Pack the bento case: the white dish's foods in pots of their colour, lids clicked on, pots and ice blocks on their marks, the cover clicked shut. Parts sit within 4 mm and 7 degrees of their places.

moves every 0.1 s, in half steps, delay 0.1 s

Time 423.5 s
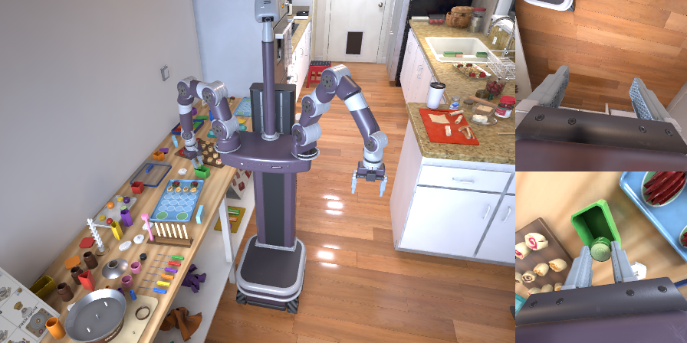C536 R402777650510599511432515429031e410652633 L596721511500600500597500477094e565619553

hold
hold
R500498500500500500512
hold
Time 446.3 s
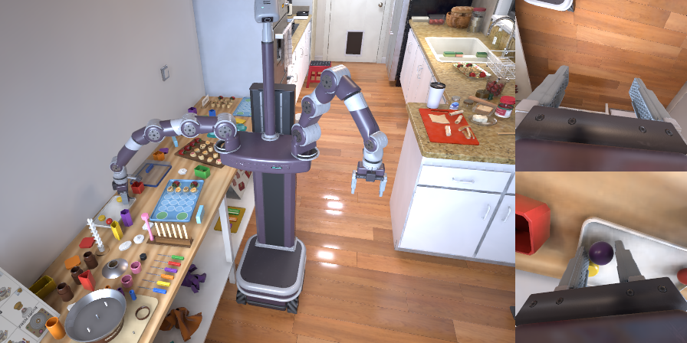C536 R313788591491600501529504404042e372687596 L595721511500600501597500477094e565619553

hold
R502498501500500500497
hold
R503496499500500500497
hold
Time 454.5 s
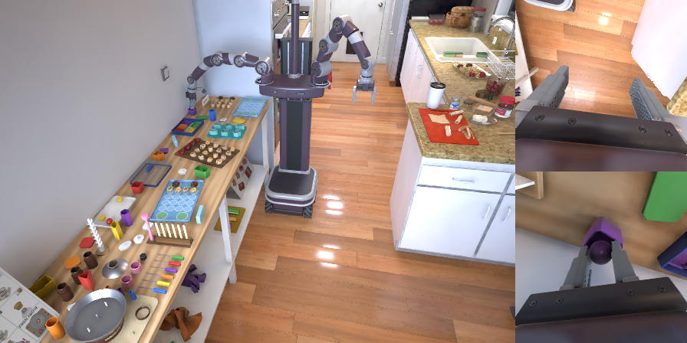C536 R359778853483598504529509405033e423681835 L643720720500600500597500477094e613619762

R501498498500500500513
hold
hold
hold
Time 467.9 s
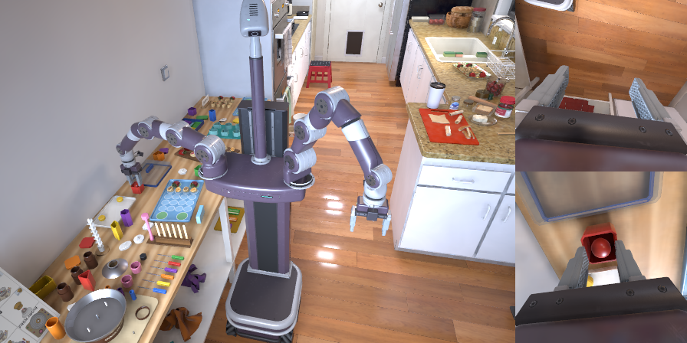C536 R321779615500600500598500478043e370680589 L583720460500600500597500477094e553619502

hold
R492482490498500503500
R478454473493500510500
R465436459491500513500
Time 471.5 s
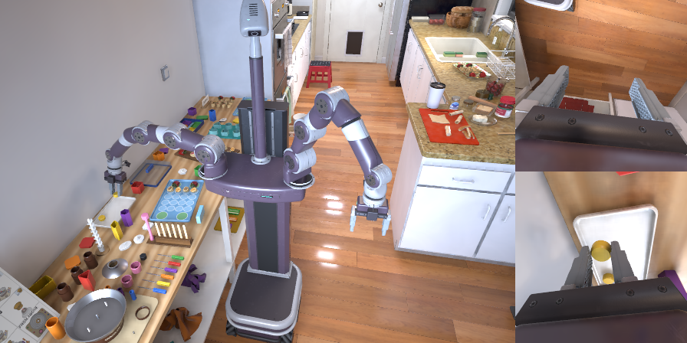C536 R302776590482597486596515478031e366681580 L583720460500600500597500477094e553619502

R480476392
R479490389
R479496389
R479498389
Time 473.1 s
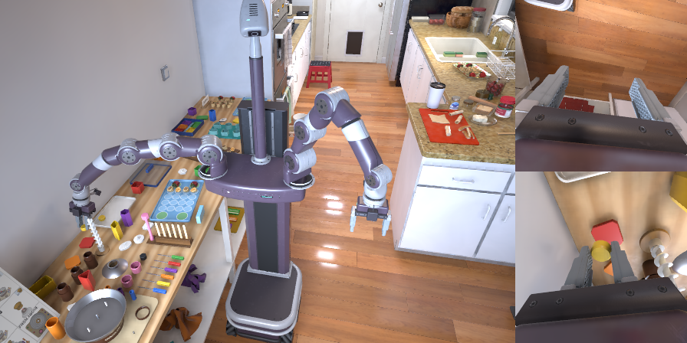C536 R290771526482597486596514478031e361682543 L583720459500600501597500477094e553619502

B506500500
B517500500
B530499500
B541499499
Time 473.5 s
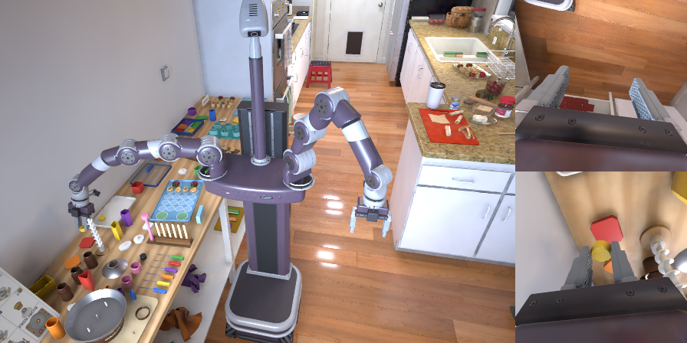C536 R290771524482597485596514478031e360682540 L583720458500600500597500477094e552619499

B550499499
B557499500
B562499500
B564499500
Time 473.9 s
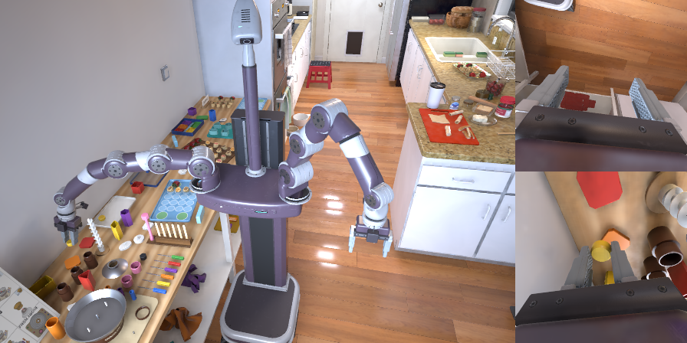C536 R284771501482597486596514478031e355682520 L577721433500600500597500477094e547619479

B563499499
B560499499
B555500500
B547500500
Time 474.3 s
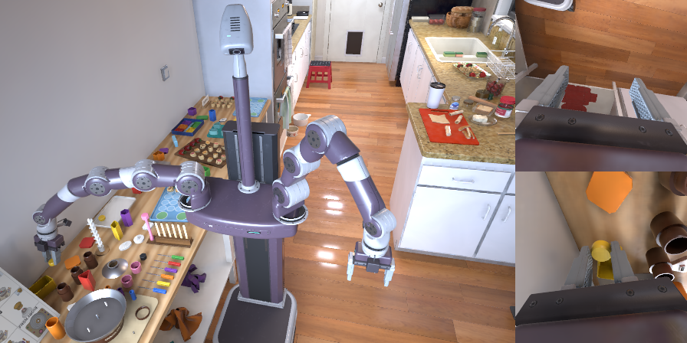C536 R277772475482597486596514477031e349682494 L570721407500600501597500477094e540619453

B537499500
B525499500
B513500500
hold
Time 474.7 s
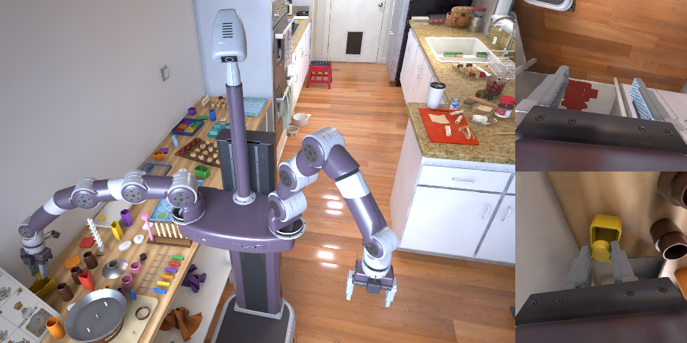C536 R273772461482597486596514477031e345682478 L566721393500600501597500477094e536619437

hold
hold
hold
hold
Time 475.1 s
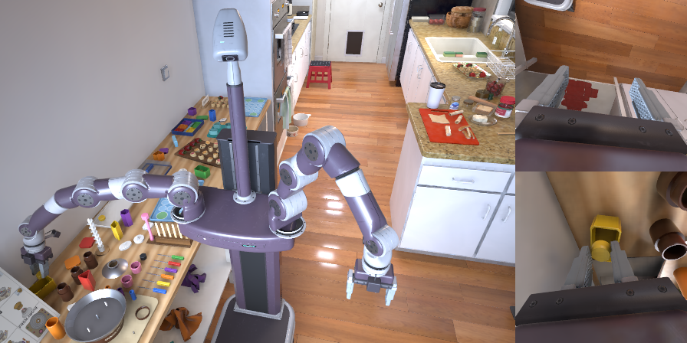C536 R274771462482597486596514477031e345682477 L567720394500600500597500477094e536619436

hold
hold
hold
R505514503
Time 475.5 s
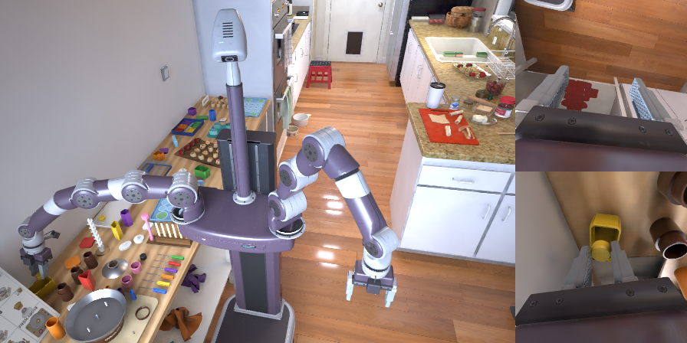C536 R274771461482597486596514477031e345682477 L566721393500600501597500477094e536619436

R506532502
R506530502
R503518502
R502506501
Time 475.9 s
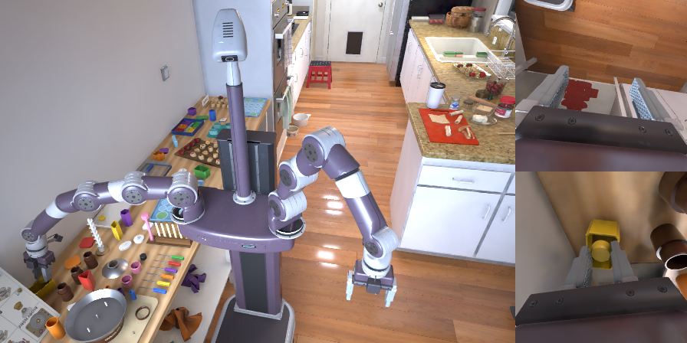C536 R274776461482597486596514477031e344685477 L566721393500600501597500477094e536619436

hold
hold
hold
R502498501498500499512
hold
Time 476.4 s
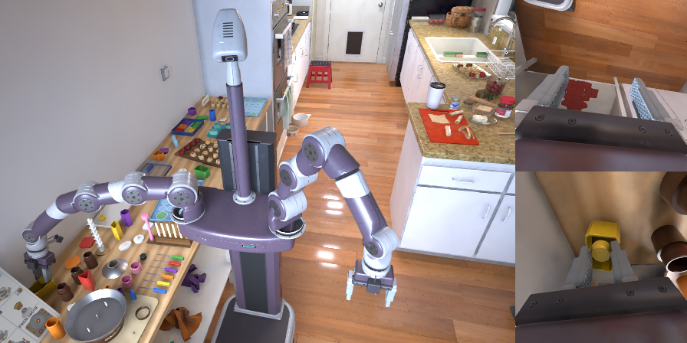C536 R274778461482597486596514477031e344686477 L566721393500600501597500477094e536619436

hold
hold
R508476513500508500500
R520442535498522499500
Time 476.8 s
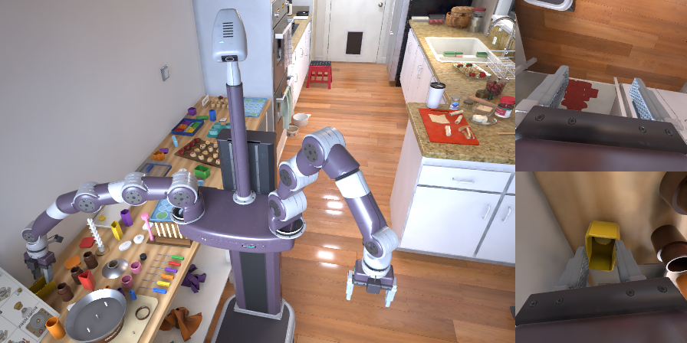C536 R274778461483597485596514477043e344687477 L566721393500600501597500477094e536619436

R527420557497532498500
R532418570495536497500
R533436583495538497500
R529458595496538495500
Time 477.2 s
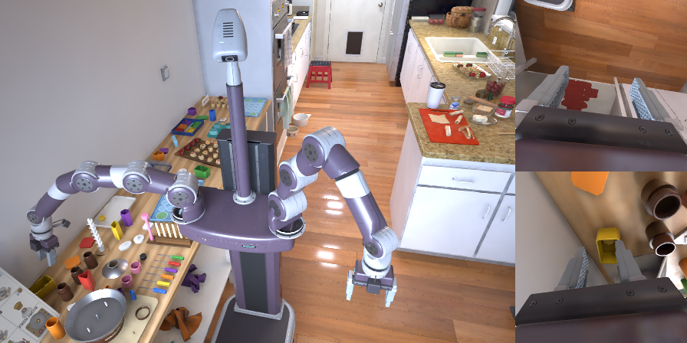C536 R278764472481597487590512458043e347669483 L566721393500600501597500477094e536619436

R525478605496536495500
R523492608497536498500
R522498610497536498500
R523500608497538498500
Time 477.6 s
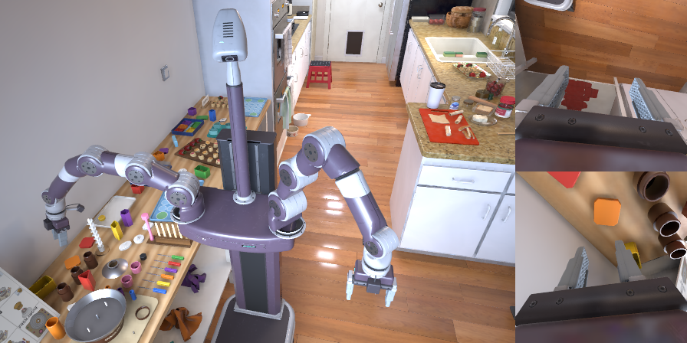C536 R284758496479597490573508432043e351660494 L566720393500600501597500477094e536619436

R522498607497538498500
R522498607496536499500
R523498608496536499500
R523500608496536499500
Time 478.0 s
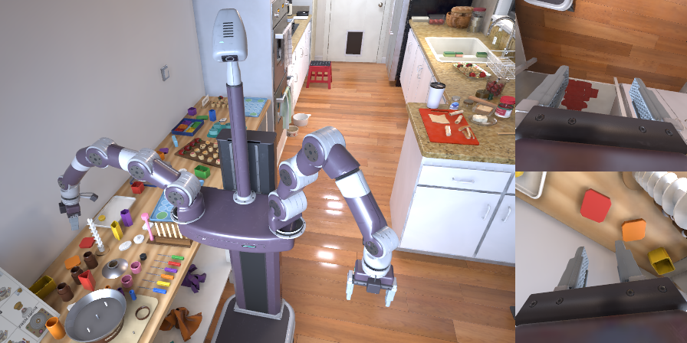C536 R287758516478597492555505417043e353660506 L566720393500600500597500477094e536619436

R520502606497536501500
R521510604497536501500
R516526598497536501500
R508548591497536501500
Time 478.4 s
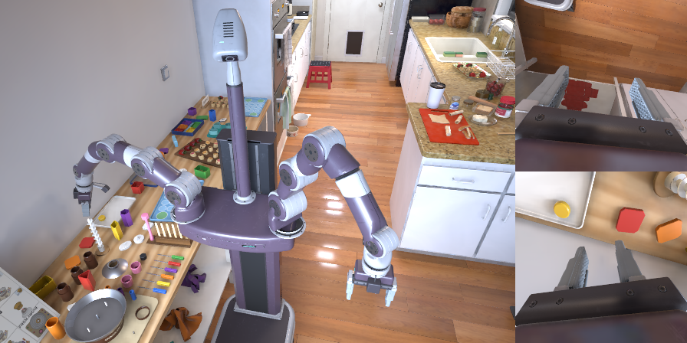C536 R292760542476597495527502404043e356663518 L566720393500600500597500477094e536619436

R501566580496534502500
R497580568498528503500
R497568547501518503500
R498534521
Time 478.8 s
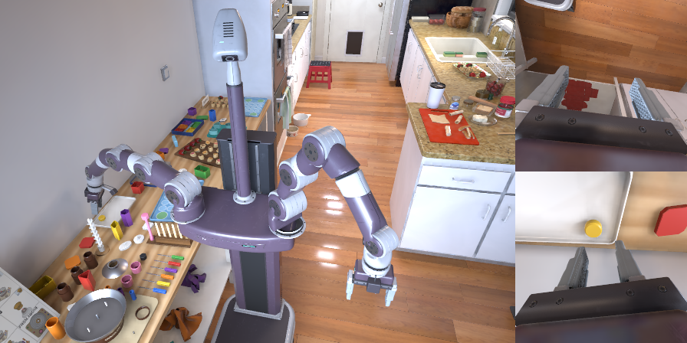C536 R292775558475597497505499400043e356680528 L566720393500600500597500477094e536619436

hold
R501496498
hold
hold
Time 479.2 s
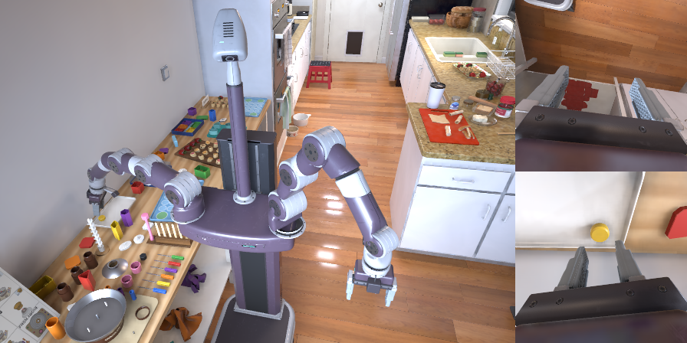C536 R291778559474597498504499400043e356685529 L566720393500600500597500477094e536619436

hold
R497498498
hold
hold
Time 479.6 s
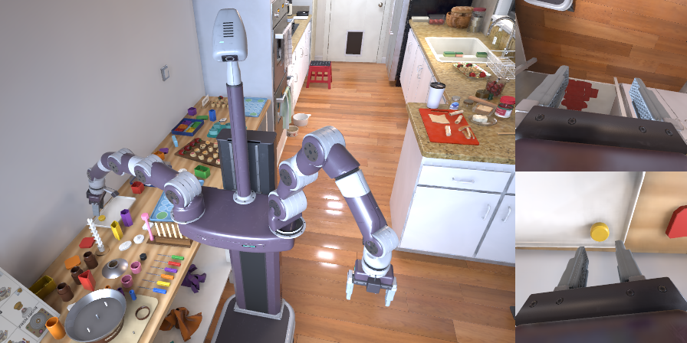C536 R291778559474597499504499400043e356685529 L566720393500600500597500477094e536619436

hold
R506528499
R508556498501500498500
R507554497
R501532498
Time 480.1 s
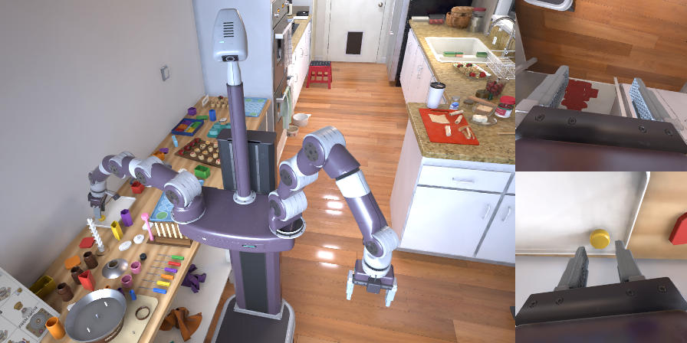C536 R292784559475597499504500400043e356690529 L567721393500600500597500477094e536619436

R501514498
hold
hold
hold
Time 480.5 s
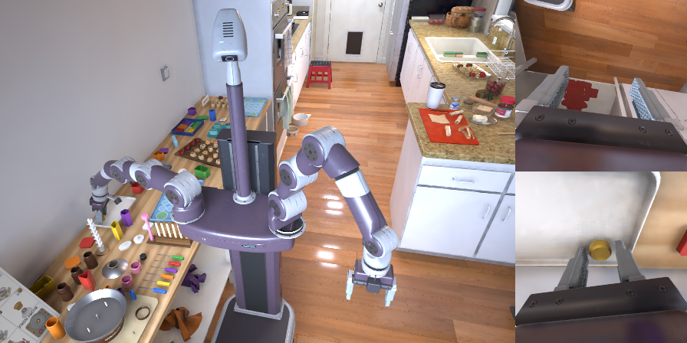C536 R292788559475597499504500400043e356695529 L566720393500600500597500477094e536619436

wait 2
R501498498500500500497
R501498498500500500496
R503498499500500500497
hold
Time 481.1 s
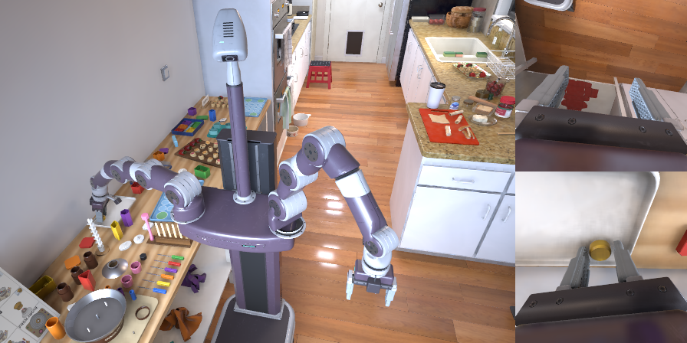C536 R292788559475597499504500400039e356695529 L566720393500600500597500477094e536619436

R501498498500500500497
hold
R501498498500500500497
hold
